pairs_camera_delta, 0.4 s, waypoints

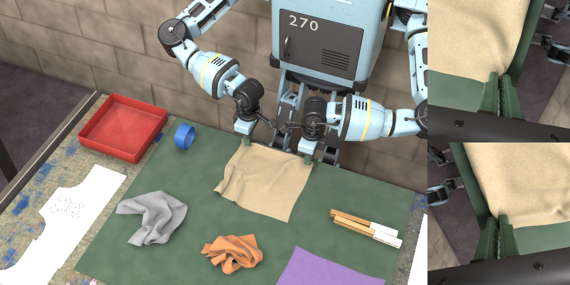R 110 -5 1684, 5 65 75, -44 69 -57, 5. L 292 53 1629, 4 65 76, 42 -70 58, 5. Base. Camera 2158, -3 -66 -75

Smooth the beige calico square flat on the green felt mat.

R: position x=+10 y=-6 z=+23 rotation rx=+0.1 ry=+0.0 rz=-0.1 grip=-1 | L: position x=+10 y=-7 z=+22 rotation rx=+0.1 ry=+0.1 rz=+0.0 grip=-1 | base forward=+0 left=+0 turn_left=+0.0
